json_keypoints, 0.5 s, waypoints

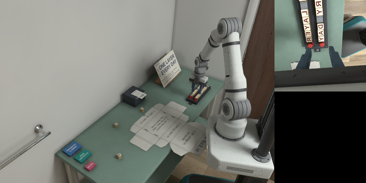R 236 -381 95, 0 1 -100, -91 42 1, 42. Base. Camera 365 1089 1123, 15 -79 -59, -98 -19 1
{"arm": {"points": [236.5, -382.0, 215.4, 264.2, -393.7, 95.1, 208.0, -367.9, 95.6]}, "base": [0.0, 0.0, 0.000]}

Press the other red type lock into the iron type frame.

{"arm": {"points": [237.2, -415.1, 286.4, 293.5, -440.0, 166.1, 180.4, -388.3, 166.7]}}
